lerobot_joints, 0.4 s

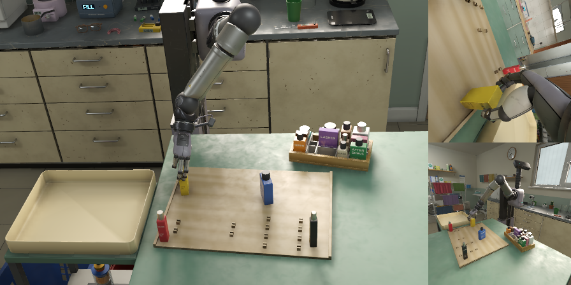R joints 149 46 -99 122 -45 37 45, -41 -569 90, -25 -3 -97, 11 -99 0, 53, tips 13 7 105, 20 73 106, 5 72 106, -8 34 55. Torso joints 816. Base. Camera 268 -1876 1102, -13 81 -57, 99 10 -8
{"j1.pos": 148.5, "j2.pos": 45.5, "j3.pos": -98.6, "j4.pos": 122.1, "j5.pos": -45.4, "j6.pos": 37.1, "j7.pos": 44.6, "grip.pos": 66, "thumb_x.pos": 12.8, "thumb_y.pos": 6.8, "thumb_z.pos": 104.7, "index_x.pos": 19.6, "index_y.pos": 72.6, "index_z.pos": 105.8, "middle_x.pos": 5.0, "middle_y.pos": 72.4, "middle_z.pos": 105.5, "ring_x.pos": -8.4, "ring_y.pos": 33.8, "ring_z.pos": 55.4, "t1.pos": 816.3, "forward.pos": 0.0, "left.pos": 0.0, "turn_left.pos": 0.0}

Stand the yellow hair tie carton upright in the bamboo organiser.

{"j1.pos": 148.0, "j2.pos": 46.4, "j3.pos": -97.8, "j4.pos": 122.0, "j5.pos": -43.9, "j6.pos": 37.6, "j7.pos": 43.6, "grip.pos": 66, "thumb_x.pos": 12.9, "thumb_y.pos": 6.8, "thumb_z.pos": 104.7, "index_x.pos": 19.6, "index_y.pos": 71.9, "index_z.pos": 105.8, "middle_x.pos": 5.2, "middle_y.pos": 73.0, "middle_z.pos": 105.5, "ring_x.pos": -8.4, "ring_y.pos": 34.0, "ring_z.pos": 55.4, "t1.pos": 816.3, "forward.pos": 0.2, "left.pos": 0.2, "turn_left.pos": 0.0}
